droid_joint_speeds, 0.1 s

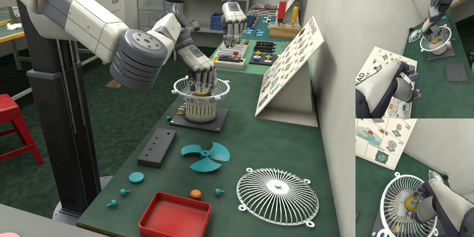R joints 63 16 -90 117 29 -112 113, 430 -1 103, 1 0 -100, 94 -34 1, 30, tips 15 16 125, 15 77 126, 6 43 74, -10 41 64, -21 39 58. L joints 37 69 -36 117 91 -66 -24, 461 260 191, 0 0 -100, -50 87 0, 24, tips 15 -27 124, 24 -66 126, 7 -67 125, -10 -41 66, -21 -39 60. Torso joints 728. Base. Camera 628 -820 459, -28 83 -48, 95 32 0

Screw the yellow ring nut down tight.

[0.16, 0.29, -0.16, 0.26, -0.08, 0.61, -0.61, 0.69, 0.000, 0.000, 0.000, 0.000, 0.000, 0.000, 0.000, 0.000, 0.000, 0.000, 0.000, 0.010, 0.000, 0.000, 0.000, 0.01, -0.01, 0.00, 0.01, -0.01, -0.01, 0.01, 0.74, 0.000, 0.000, 0.000, 0.000, 0.000, 0.000, 0.000, 0.000, 0.000, 0.000, 0.000, 0.000, 0.000, 0.000, 0.000, 0.000, 0.000, 0.000, 0.00]
